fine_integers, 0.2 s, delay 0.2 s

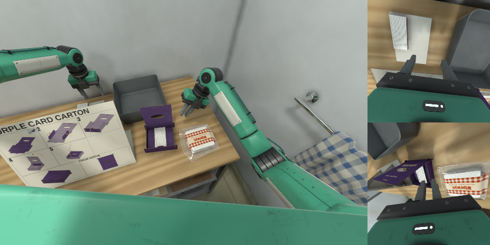R 581 39 140, -18 47 -86, 16 -85 -50, 16. L 661 498 145, 0 0 -100, 35 -94 0, 67. Base. Camera 129 8 697, 58 4 -81, 8 -100 0
58096,3945,13995,-26075,-2813,1850,1552,66143,49843,14513,30879,5641,54,6731,0,0,0

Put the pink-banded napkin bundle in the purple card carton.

58124,3952,13977,-26074,-2815,1852,1552,65212,59189,10284,30811,6127,90,6731,-4,18,5
